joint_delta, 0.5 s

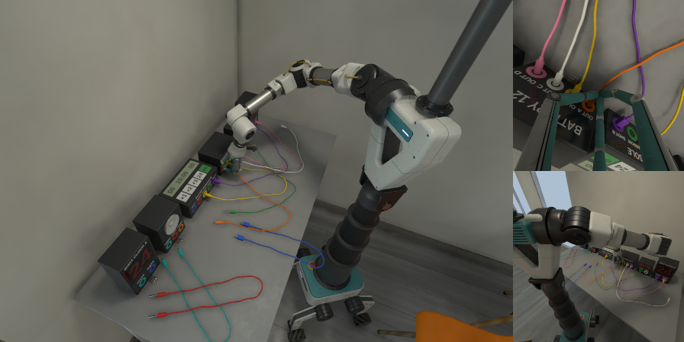R joints 28 69 -51 97 -127 66 149, 464 -431 40, 22 -16 -96, 49 87 -4, 0, tips 0 -7 197, 6 4 199, 0 4 196. Torso joints 479. Base. Camera 576 498 1029, -18 -66 -73, -98 22 4

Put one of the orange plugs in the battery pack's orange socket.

R504499504490498495493544t500525489i462478477m527480482 B500500500
